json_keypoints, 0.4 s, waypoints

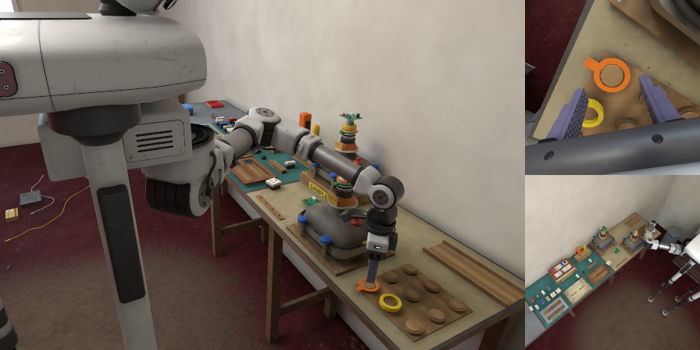R 695 -77 846, -1 0 -100, 70 71 -1, 62. Base. Camera 92 -627 1470, 41 80 -43, 89 -45 2
{"arm": {"points": [696.5, -77.1, 965.8, 666.1, -106.2, 846.1, 723.9, -47.9, 845.5]}, "base": [0.0, 0.0, 0.000]}

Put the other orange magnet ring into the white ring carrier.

{"arm": {"points": [696.2, -77.1, 924.5, 666.4, -106.9, 804.9, 723.5, -47.9, 804.1]}, "base": [0.0, 0.1, 0.000]}
